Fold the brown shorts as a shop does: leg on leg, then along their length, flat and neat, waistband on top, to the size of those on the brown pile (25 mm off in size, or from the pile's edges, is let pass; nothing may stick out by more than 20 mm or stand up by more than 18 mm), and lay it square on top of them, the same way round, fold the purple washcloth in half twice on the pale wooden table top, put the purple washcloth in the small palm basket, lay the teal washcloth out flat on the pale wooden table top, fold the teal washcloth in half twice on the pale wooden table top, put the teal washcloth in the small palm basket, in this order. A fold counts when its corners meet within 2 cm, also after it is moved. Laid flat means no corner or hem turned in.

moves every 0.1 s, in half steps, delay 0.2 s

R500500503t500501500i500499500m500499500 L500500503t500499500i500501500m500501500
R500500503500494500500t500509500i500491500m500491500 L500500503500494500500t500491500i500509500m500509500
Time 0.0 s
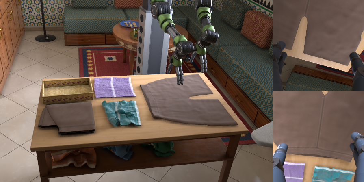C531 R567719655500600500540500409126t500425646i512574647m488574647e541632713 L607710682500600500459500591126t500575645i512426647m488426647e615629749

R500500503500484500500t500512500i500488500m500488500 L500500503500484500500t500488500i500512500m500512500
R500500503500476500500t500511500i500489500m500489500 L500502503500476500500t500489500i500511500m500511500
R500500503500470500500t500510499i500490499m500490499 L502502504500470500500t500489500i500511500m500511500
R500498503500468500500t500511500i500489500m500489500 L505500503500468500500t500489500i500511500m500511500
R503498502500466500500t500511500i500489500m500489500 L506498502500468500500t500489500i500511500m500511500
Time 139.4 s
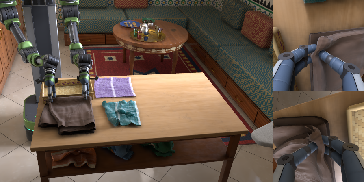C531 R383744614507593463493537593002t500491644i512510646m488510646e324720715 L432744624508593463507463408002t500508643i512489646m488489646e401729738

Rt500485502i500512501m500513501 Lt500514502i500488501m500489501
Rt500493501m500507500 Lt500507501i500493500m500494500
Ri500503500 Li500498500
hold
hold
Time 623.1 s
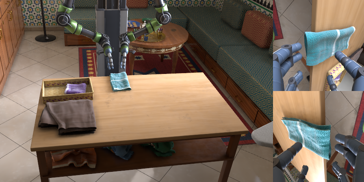C531 R463745735527576440486564575068t500457646i512542647m488541647e374670764 L484745739496576435514436424067t500543645i512458646m488459646e556670801

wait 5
R498502499
hold
hold
hold
R501510498t500498500i500502500m500503500 L500510497t500502500i500498500m500497500
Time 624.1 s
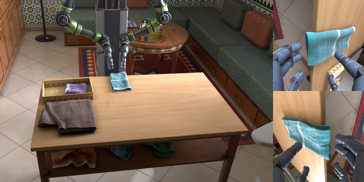C531 R463745735527576441486564575068t500457646i512542647m488541647e374670765 L484745739496576435514436424067t500543645i512458646m488459646e556670801

R503518495 L502518494
R506528492m500502500 L504528491m500498500
R504532491 L506532492
R505534489 L505534489
R506534487 L505534489
R508534486 L506534485
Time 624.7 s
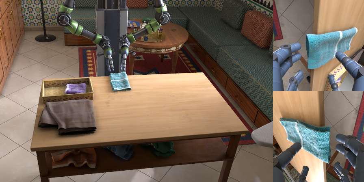C531 R463748734527576441486564575071t500456646i512544647m488544647e376671767 L485748738496576435514436424071t500544645i512457646m488456646e554671802

R506532485 L507532483
R505528482 L507528480
R507524480 L505524479
R506520477 L505520479
R506516477 L505516479
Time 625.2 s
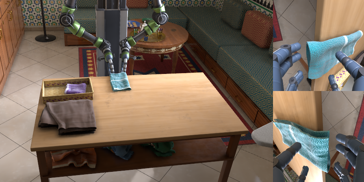C531 R465756730527576440486564575071t500455646i512544647m488544647e380673771 L486756734496576435514436424071t500545645i512456646m488456646e550672805

R505512479 L505512479
R504510481 L505508479
R504506481 L505506482
R504504483 L504504483
R502502490
